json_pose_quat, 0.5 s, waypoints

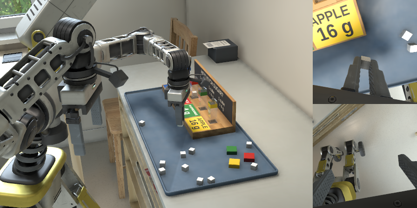R 260 -292 1178, 0 0 -100, 0 -100 0, 110. L 382 222 932, 0 0 -100, -13 -99 0, 15. Base. Camera 548 -1032 1624, -17 88 -45, 99 16 -6
{"right": {"position": [0.260, -0.292, 1.178], "rotation": [0.000, -1.000, 0.000, 0.000], "gripper": 0.110}, "left": {"position": [0.382, 0.222, 0.932], "rotation": [0.002, 0.998, -0.065, 0.002], "gripper": 0.015}, "base": [0.000, 0.000, 0.000]}

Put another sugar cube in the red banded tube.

{"right": {"position": [0.260, -0.292, 1.177]}, "left": {"position": [0.396, 0.412, 0.998], "rotation": [0.001, 0.990, 0.139, -0.002], "gripper": 0.011}}
